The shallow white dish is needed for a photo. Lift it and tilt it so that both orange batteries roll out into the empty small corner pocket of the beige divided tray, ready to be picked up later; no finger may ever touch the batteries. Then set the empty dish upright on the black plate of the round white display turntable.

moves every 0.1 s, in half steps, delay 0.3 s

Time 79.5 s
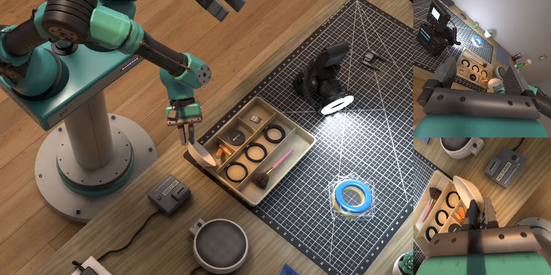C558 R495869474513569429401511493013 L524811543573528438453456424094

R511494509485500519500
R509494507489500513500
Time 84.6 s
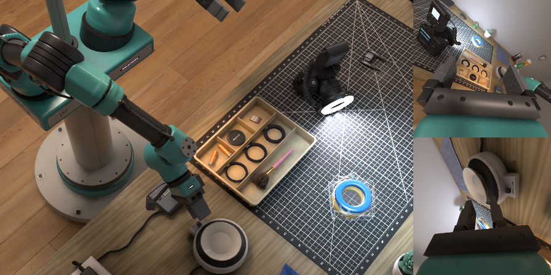C558 R505873421553561441461579547035 L524811543573528438453456424094

R493476509500500500537
R498490504
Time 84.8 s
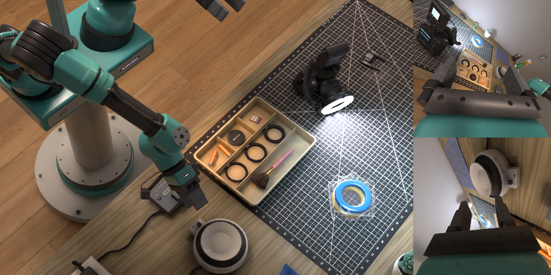C558 R501863425553561441461579547058 L524811543573528438453456424094

hold
hold
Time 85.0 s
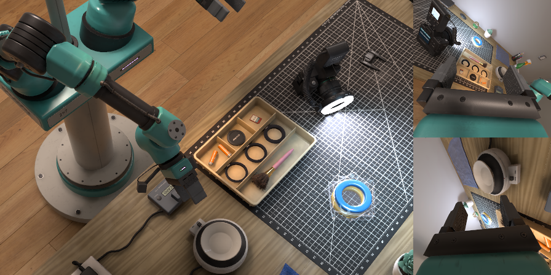C558 R500860427553561441461579547076 L524811543573528438453456424094

hold
hold
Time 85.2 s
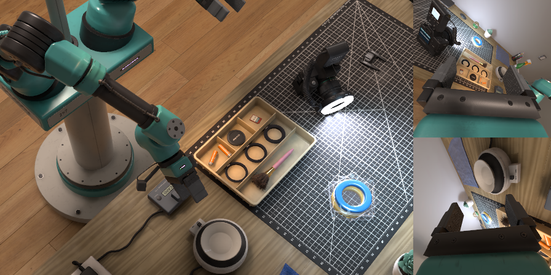C558 R500860427553561441461579547094 L524811543573528438453456424094

hold
hold
